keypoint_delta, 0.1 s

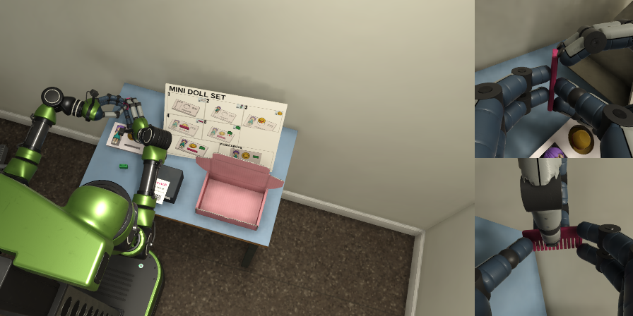R -299 1555 832, -48 17 86, 26 -91 33, 41, tips 0 -29 145, 12 30 146, -12 29 146. L -319 1554 840, 83 40 40, 49 -17 -85, 1, tips 0 8 145, 12 -10 147, -12 -10 146. Base. Camera 2477, 6 92 38, 100 -6 0

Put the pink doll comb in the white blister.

R500500500499504499501496502t500498500i500502500m500502500 L500500500497500504501499496t500492497i500508497m500506498 B500500500
